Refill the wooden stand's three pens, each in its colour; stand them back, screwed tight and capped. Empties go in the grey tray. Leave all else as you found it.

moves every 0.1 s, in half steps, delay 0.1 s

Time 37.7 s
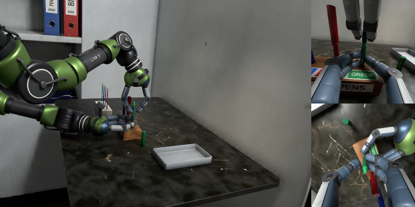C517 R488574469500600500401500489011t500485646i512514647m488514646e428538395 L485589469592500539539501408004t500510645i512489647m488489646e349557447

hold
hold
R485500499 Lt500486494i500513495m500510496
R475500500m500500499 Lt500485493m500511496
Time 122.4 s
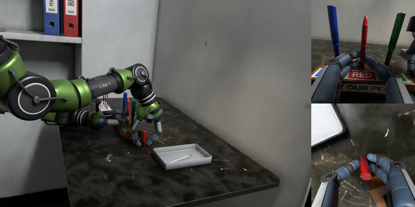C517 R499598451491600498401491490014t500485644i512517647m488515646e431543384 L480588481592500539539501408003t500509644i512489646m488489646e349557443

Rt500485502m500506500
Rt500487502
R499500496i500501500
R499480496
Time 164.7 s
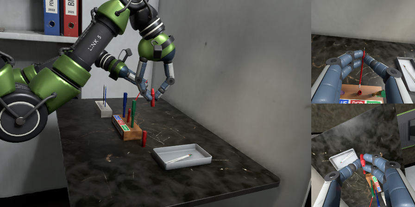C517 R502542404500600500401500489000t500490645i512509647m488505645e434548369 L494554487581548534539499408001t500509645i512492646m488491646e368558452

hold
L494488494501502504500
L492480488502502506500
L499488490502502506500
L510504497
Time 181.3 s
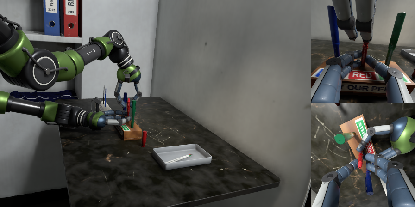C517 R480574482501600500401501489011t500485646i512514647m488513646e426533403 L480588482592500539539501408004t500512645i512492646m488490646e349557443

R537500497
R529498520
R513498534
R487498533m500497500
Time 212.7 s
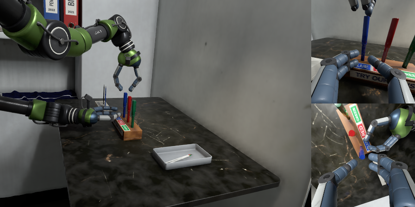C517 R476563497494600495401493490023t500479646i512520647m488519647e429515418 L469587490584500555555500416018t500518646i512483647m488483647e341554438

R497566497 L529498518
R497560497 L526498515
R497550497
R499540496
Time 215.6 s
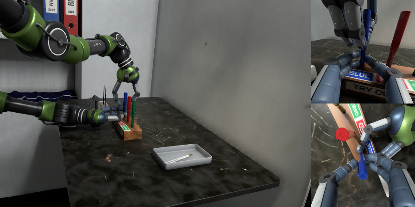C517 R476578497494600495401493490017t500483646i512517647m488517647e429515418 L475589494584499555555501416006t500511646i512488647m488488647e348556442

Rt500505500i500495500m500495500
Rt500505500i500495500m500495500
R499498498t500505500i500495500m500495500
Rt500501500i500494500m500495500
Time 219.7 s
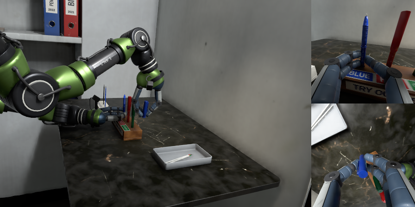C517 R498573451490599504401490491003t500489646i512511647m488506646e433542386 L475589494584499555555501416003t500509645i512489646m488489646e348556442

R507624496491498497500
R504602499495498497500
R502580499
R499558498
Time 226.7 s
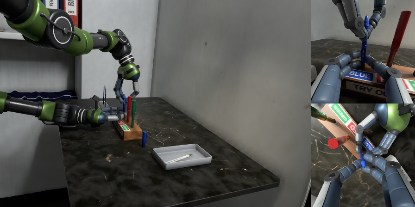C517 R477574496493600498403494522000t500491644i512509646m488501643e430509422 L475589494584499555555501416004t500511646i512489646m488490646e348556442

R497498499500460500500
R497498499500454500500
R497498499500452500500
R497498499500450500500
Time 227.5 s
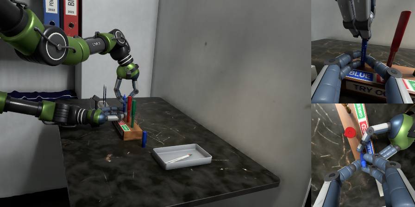C517 R476574496494600495403493475000t500491644i512509646m488501643e428519416 L475589494584499555555501416004t500511646i512489646m488490646e348556442

R497498499502466499500t500504499i500492497m500501501
Rt500502500i500495498
Rt500501499i500498499
Rt500500499i500501500m500500499
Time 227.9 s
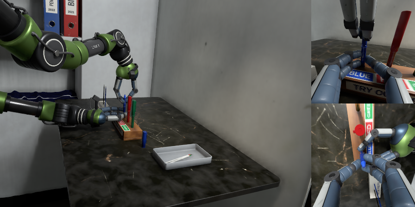C517 R476574496496600495409494458000t500490645i512509646m488502644e428522413 L475589494584499555555501416004t500511646i512489646m488490646e348556442

Rt500499499i500502500m500501499
Rt500498500i500502500m500503500
hold
R499500498500502500500t500499500
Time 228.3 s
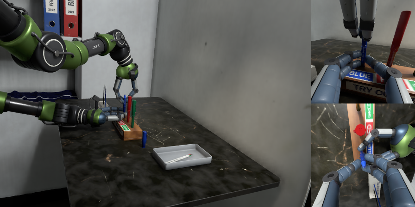C517 R476574496496600495409494458002t500489644i512512647m488504643e428522413 L475589494584499555555501416004t500511646i512489646m488490646e348556442

R503500495503518497500i500501500m500504501
R504500492505536494500t500499501m500506502
R505498490508552493500t500498501i500501500m500507502
R503498491508556493500
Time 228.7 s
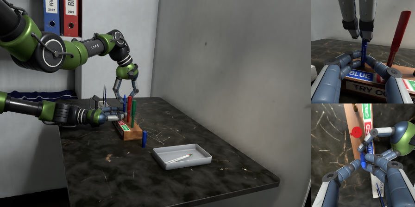C517 R476574496497600497405496468006t500487645i512513647m488508645e427523413 L475589494584499555555501416004t500511646i512489646m488490646e348556442

R493498490506542494500
R479498494m500502501
R483498507501510497500
R498500521
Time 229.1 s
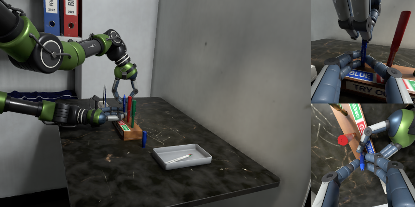C517 R475574495499600501401499489010t500485645i512513647m488512646e426523413 L475589494584499555555501416004t500511646i512489646m488490646e348556442

R521500519t500501500m500501500
R536500508
R534498483
R523498466 Lt500488495i500509497m500510496
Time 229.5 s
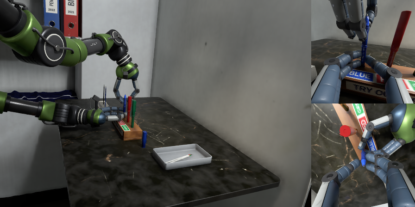C517 R477574498499600500401499490011t500486645i512515647m488513646e427519416 L475589494584499555555501416004t500511646i512490646m488490646e348556442

R500500460
R477500467i500497499
R463500489
R463500510
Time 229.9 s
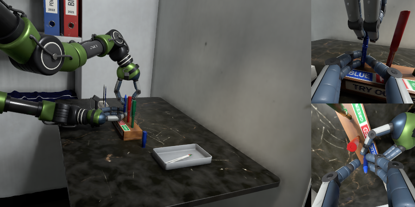C517 R477574493500600501401500490011t500486645i512514647m488514647e427524412 L475589494584499555555501416004t500511646i512490646m488489646e348556442

R480498529
R501498537
R522498529 Lt500490496i500512495
R535500512
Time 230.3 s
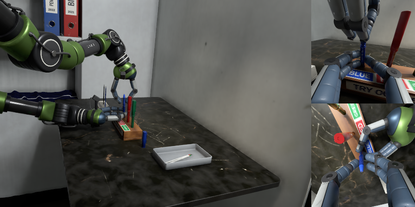C517 R475574496500600500401500490012t500484646i512513647m488514647e425523414 L475589494584499555555501416004t500510645i512488647m488489646e348556442

R533500485
R521498466
R497500459
R477498467
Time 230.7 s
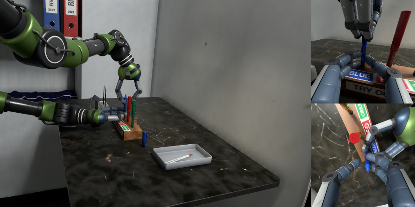C517 R479574494500600501401500490011t500485646i512514647m488514647e427523413 L475589494584499555555501416004t500511646i512490646m488489646e348556442

R465500488 Lt500488495i500508497
R464500511
R481498531
R499498538 Li500510496
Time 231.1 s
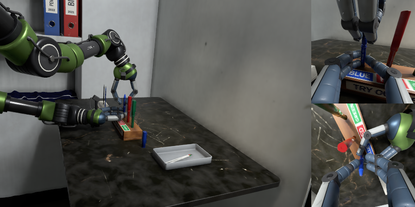C517 R474574494500600500401500490012t500485646i512513647m488514647e425524412 L475589494584499555555501416004t500510645i512488647m488489646e348556442

R522498529 Li500512495
R535500510
R534500483
R523498466
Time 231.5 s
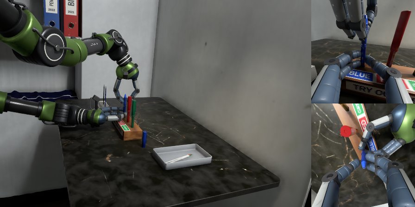C517 R478574498499600500401499490011t500485646i512514647m488514647e427519416 L475589494584499555555501416004t500510646i512489647m488489646e348556442

R498500461
R477498467
R463500489 Li500509497
R464500511
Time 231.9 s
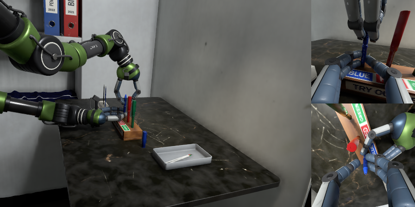C517 R477574492500600501401500489011t500485646i512513647m488514647e427524412 L475589494584499555555501416004t500511646i512490646m488489646e348556442

R481498531
R499500538
R522500529 Lt500490495i500512494
R535500510
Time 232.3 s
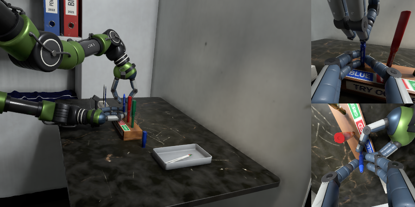C517 R475574497500600500401500490012t500485646i512513647m488514647e426521415 L475589494584499555555501416004t500510646i512488647m488489646e348556442

R534498483
R521498466 Lt500488495i500510496
R498498461
R477498467
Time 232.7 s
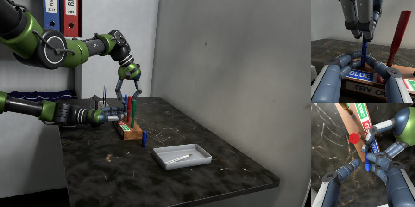C517 R479574495500600500401500490012t500485646i512515647m488514647e428521414 L475589494584499555555501416004t500511646i512490646m488490646e348556442

R463500489
R463500510
R480500529
R501500537
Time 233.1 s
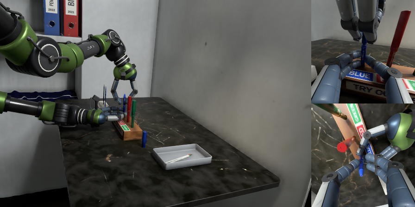C517 R475574493500600500401500490011t500485646i512513647m488514647e425526411 L475589494584499555555501416004t500511645i512489646m488490646e348556442

R522500529
R535498510
R535498485
R521498468
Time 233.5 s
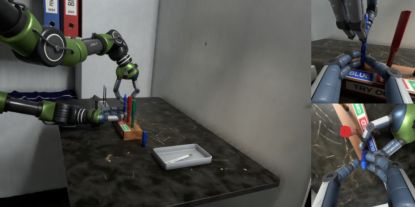C517 R478574497499600500401499490011t500485646i512514647m488514647e427519416 L475589494584499555555501416004t500510646i512489646m488489646e348556442

R502500474
R482500491
R480500502
hold
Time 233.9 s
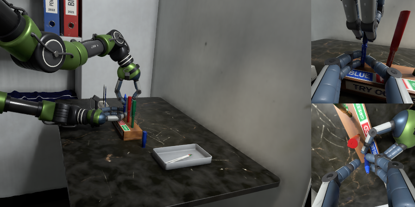C517 R478574494500600501401500490011t500485646i512513647m488514646e427523413 L475589494584499555555501416004t500511646i512489646m488489646e348556442

R494498502
hold
hold
R487498498 Lt500486493i500511495m500511495
R476498497499500498500 Li500512495m500512495
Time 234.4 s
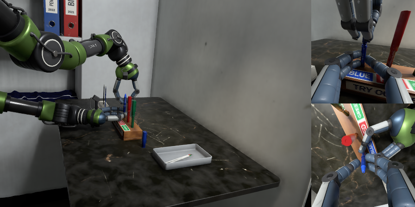C517 R477574495500600500401500490011t500485646i512513647m488514646e426523413 L475589494584499555555501416004t500511646i512489646m488489646e348556442

R482498510
R498498521
R521500521
R534500508
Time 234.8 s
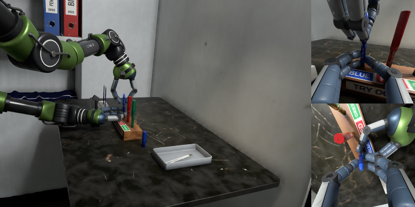C517 R475574496500600500401500490012t500485646i512513647m488514646e425522414 L475589494584499555555501416004t500510645i512489646m488489646e348556442

R533500483
R521498466
R500500460
R479500467
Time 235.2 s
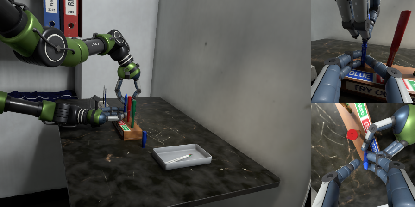C517 R479574496500600500401500489012t500485646i512516647m488514646e428520415 L475589494584499555555501416004t500511645i512489646m488489646e348556442

R465500488
R463500510
R480498529
R499498536
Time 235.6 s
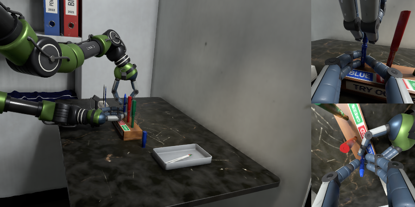C517 R475574493500600500401500490011t500485646i512513647m488514647e425525411 L475589494584499555555501416004t500511645i512489646m488490646e348556442

R522498529
R535500510
R535498485
R521498466
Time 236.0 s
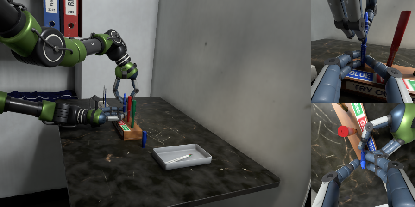C517 R477574498500600500401500490011t500485646i512514647m488514647e427519416 L475589494584499555555501416004t500510645i512489646m488490646e348556442

R498500461
R479500467
R465500488
R465500509
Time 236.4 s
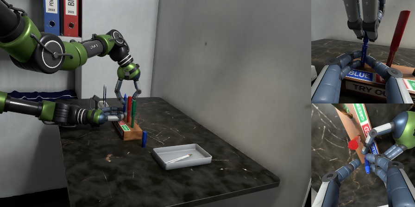C517 R478574493500600500401500490011t500485646i512514647m488514647e427524412 L475589494584499555555501416004t500511645i512490646m488489646e348556442

R480498529
R499498536
R522498529 Li500514494
R535500510
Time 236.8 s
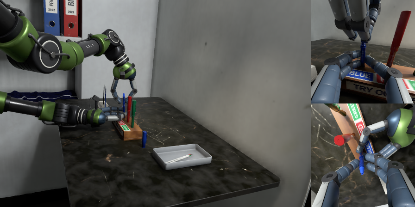C517 R475574496500600500401500490012t500484646i512513647m488514647e425522414 L475589494584499555555501416004t500510645i512489646m488490646e348556442

R535500485
R521498466
R498500461
R477500467
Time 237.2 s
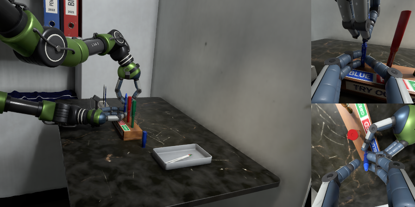C517 R479574496500600500401500489012t500485646i512516647m488514647e428520415 L475589494584499555555501416004t500511645i512489646m488490646e348556442

R465500488
R465500509
R480498529
R499498536
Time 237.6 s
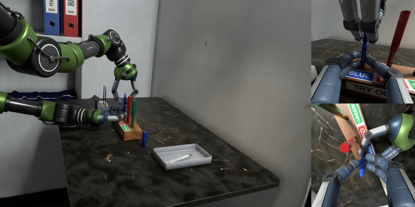C517 R475574493500600500401500490011t500485646i512513647m488514647e425525411 L475589494584499555555501416004t500511645i512490646m488490646e348556442

R521498527
R533500511
R522500491
R502498480
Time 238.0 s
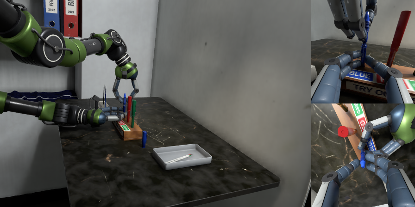C517 R477574497500600500401500490011t500485646i512514647m488514647e427519416 L475589494584499555555501416004t500511645i512489646m488490646e348556442

R492496482499508503500
R493494490497518505500
R496492501497532509500
R499490504495538512500
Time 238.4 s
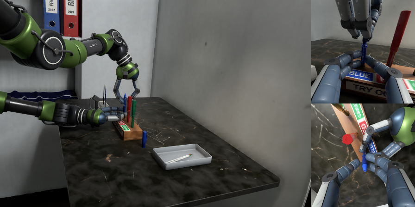C517 R477574495499600500400499493011t500485646i512514647m488514647e427521415 L475589494584499555555501416004t500511645i512490646m488490646e348556442

R502488506495538512500
R501488504497532509500
R500492500497522505500
R500494500
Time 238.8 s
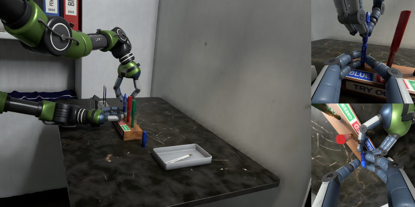C517 R477573496493600498401493512011t500485646i512513647m488514647e430512420 L475589494584499555555501416004t500511645i512490646m488490646e348556442

hold
hold
hold
hold
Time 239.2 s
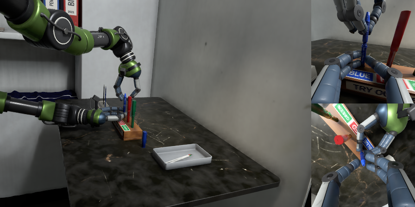C517 R477572497492600498402492517011t500485646i512513647m488514647e430509421 L475589494584499555555501416004t500511645i512490646m488490646e348556442

R499498496
R498496494
hold
hold
hold
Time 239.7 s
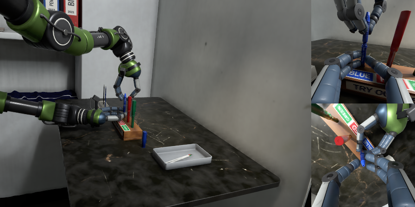C517 R477572496492600498402492517011t500485646i512513647m488514647e430510421 L475589494584499555555501416004t500511645i512490646m488490646e348556442

R501498497
Rt500505500i500495500m500495500
hold
R499498498t500505500i500495500m500495500
Rt500501500i500499500m500495500
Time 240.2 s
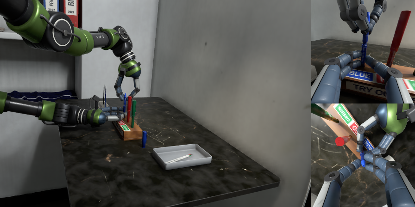C517 R477572496492600498402492517004t500489646i512510647m488510647e430510421 L475589494584499555555501416004t500511645i512490646m488490646e348556442

Rm500495500
Rt500503499i500497499m500499500
Rt500507497i500494498m500498498
Rt500511495i500491496m500496497
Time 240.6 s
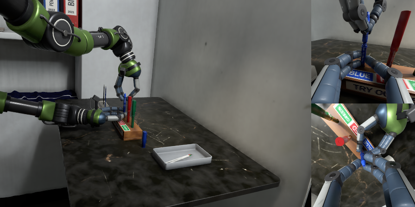C517 R477571496492600498402492517001t500490646i512510647m488506647e430510421 L475589494584499555555501416004t500511645i512490646m488490646e348556442

R499498498502492499500i500490496
R499498498502478499500
R497498499502462499500t500507497m500498499
R497498499500454500500
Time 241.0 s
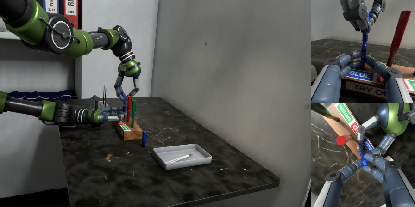C517 R477571496492600498401493509000t500493644i512510647m488503644e430513419 L475589494584499555555501416004t500511645i512490646m488490646e348556442

R496498499500450500500i500489495
R497498499500448500500
R497498499502448499500
R497498499502448499500
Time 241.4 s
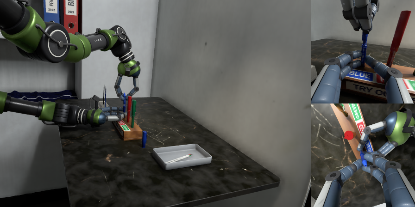C517 R476571496493600496401492485000t500493644i512510647m488503644e429517417 L475589494584499555555501416004t500511645i512490646m488490646e348556442

R497494499502456499500
R497490497
R499486498
hold
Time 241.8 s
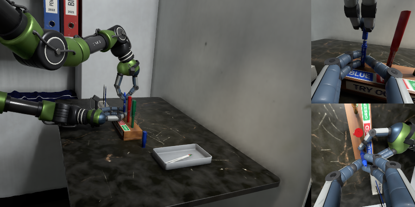C517 R476570496494600495407493464000t500493644i512510647m488503644e428521414 L475589494584499555555501416004t500511645i512490646m488490646e348556442

hold
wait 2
R499490498500502500500t500505498i500491496m500499500
R497480499500508500500t500503499i500492497m500501500
R497464499499522498500i500493497
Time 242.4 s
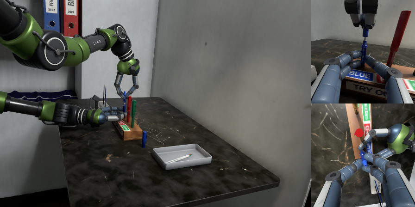C517 R476569496494600495407493463000t500492644i512510647m488503644e428521413 L475589494584499555555501416004t500511645i512490646m488490646e348556442

R497450499499534498500t500502500m500502501
R499444498499542498500
R499446498499540498500i500494498
R499462498499530498500
